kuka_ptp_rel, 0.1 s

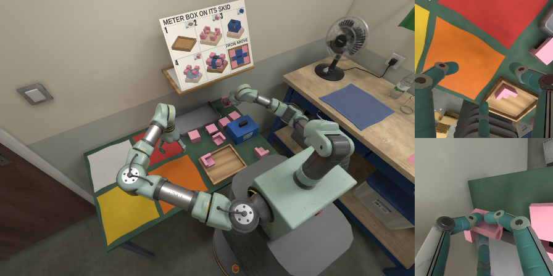R joints 64 27 -55 83 63 -100 -66, 711 -218 102, 62 -11 -78, -56 63 -53, 11, tips 0 -11 145, 10 4 144, -16 9 147. L joints 98 47 -88 98 -124 118 -19, 508 265 179, 0 0 -100, 86 -51 0, 89, tips 0 53 146, 46 -26 147, -45 -26 147. Torso joints 324. Base. Camera -45 387 993, 51 -29 -81, -50 -87 0

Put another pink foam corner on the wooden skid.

R: PTP_REL {A1 0.11, A2 -0.15, A3 -0.29, A4 2.95, A5 1.91, A6 -3.14, A7 2.74}
R: GRIP(0.0)
L: GRIP(89.7)
